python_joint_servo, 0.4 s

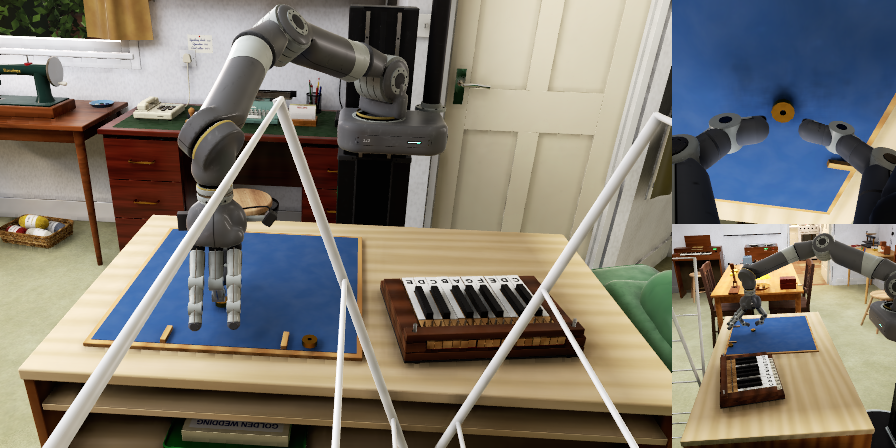R joints 43 67 41 58 -63 79 -37, 716 -293 46, 0 0 -100, 99 15 0, 26, tips 0 -26 158, 30 125 157, 0 24 160, -30 125 157. Torso joints 788. Base. Camera 1553 -67 570, -91 -3 -42, -4 100 3
arm.servo_j([0.746, 1.167, 0.708, 1.020, -1.099, 1.386, -0.645])
arm.gripper.move(0.026)
arm.move_thumb(0.000, -0.026, 0.158)
arm.move_index(0.030, 0.125, 0.157)
arm.move_middle(0.000, 0.024, 0.160)
arm.move_ring(-0.030, 0.125, 0.157)
torso.move(0.788)
base.move(0.000, 0.000, 0.000)

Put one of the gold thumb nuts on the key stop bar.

arm.servo_j([0.745, 1.172, 0.705, 1.026, -1.099, 1.369, -0.632])
arm.gripper.move(0.027)
arm.move_index(0.030, 0.125, 0.156)
arm.move_middle(0.000, 0.025, 0.160)
arm.move_ring(-0.030, 0.125, 0.156)
